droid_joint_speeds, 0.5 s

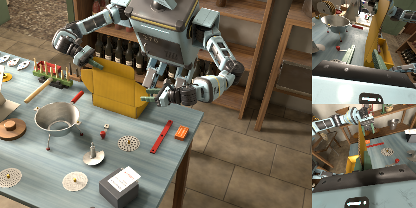R joints 101 35 -54 80 -51 68 -57, 586 -76 262, -5 95 -30, 100 6 0, 3. L joints 107 49 -75 77 -31 62 -77, 609 178 205, 7 -95 -30, -100 -7 0, 51. Torso joints 370. Base. Camera 1820 774 1265, -70 -32 -64, -44 89 5

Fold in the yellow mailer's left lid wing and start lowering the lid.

[0.00, 0.00, 0.00, 0.00, 0.00, 0.00, 0.00, 1.00, -0.04, 0.11, 0.00, 0.35, -0.05, -0.22, 0.11, 0.53, 0.000, 0.000, 0.000, 0.000]
